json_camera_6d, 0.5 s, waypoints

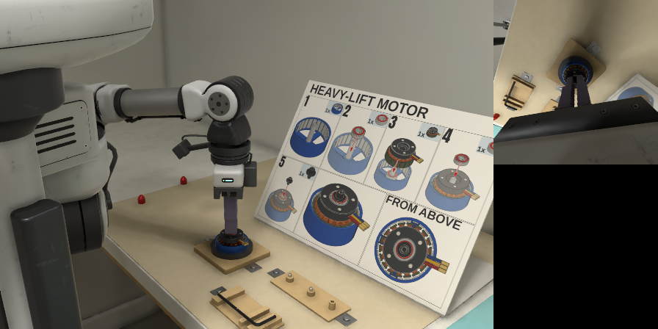R -27 105 883, 1 94 35, 3 -35 93, 7. Base. Camera 1332, 0 -93 -36
{"arm": {"position": [-0.027, 0.105, 0.883], "rotation": [-0.999, -0.005, 0.034, 0.033, -0.354, 0.935], "gripper": 0.007}, "base": [0.000, 0.000, 0.000]}

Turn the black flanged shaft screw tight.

{"arm": {"position": [-0.026, 0.105, 0.883], "rotation": [-0.317, -0.333, 0.888, 0.948, -0.117, 0.295], "gripper": 0.000}, "base": [0.000, 0.000, 0.000]}
